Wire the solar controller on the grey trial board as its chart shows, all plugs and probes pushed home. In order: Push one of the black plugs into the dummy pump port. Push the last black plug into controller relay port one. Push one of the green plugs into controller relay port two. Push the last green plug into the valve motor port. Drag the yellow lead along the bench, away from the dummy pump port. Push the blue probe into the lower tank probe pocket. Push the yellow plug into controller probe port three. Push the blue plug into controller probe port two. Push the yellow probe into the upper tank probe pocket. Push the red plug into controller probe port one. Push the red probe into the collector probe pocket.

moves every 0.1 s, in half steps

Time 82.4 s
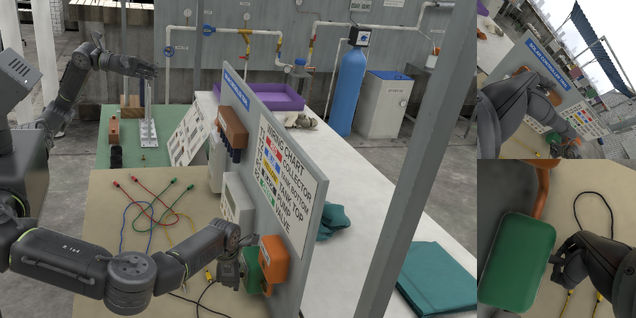C527 R520705465522568570503571430003t509529589i515551593m505537552r492536547l481535543e462647395 L434587557568500427428484433081t513510603i518411604m503411605r489410602l476412586e351648589

R473476473t500498499i500501499
R438464450t501494500i500504499m500500502r500499501l500500501e481466427
R404456435500496498500t502492502i499508499m500500505l500500502e469456403
R385466438501482494500t503494501i499507499m500499507r500498505l501498504
R385482452500466488500t503497501i499503500m500499506r500499504l500499502
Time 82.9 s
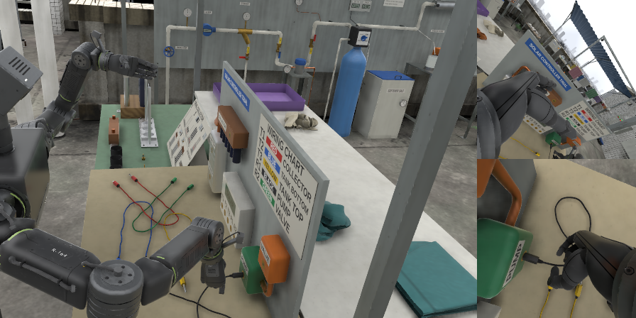C527 R508698457521567571506571430014t511521590i514559592m505537557r492535549l481534545e457642380 L434587557568500427428484433081t513510603i518411604m503411605r489410602l476412586e351648589

R407498473499450482500m500500505l501499504
R432506492500440478500i500499500m500500503r500500502l501499503
R451512501498434475500l501499503
R458514506498432475500t501500500m500500501r500500502
R460514507499432473500r500500502l500500501
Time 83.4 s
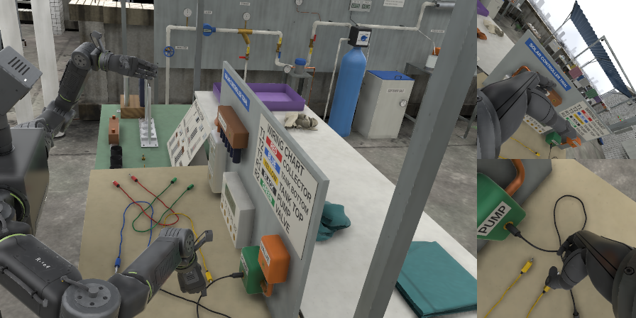C527 R493699454502566575543567439014t513520590i514559592m505536562r492534553l482533549e451642368 L434587557568500427428484433081t513510603i518411604m503411605r489410602l476412586e351648589

R462514509501432474500
R462514509501432474500r500500502
R462514509501432474500
R462514509501432474500
R462512509501434474500
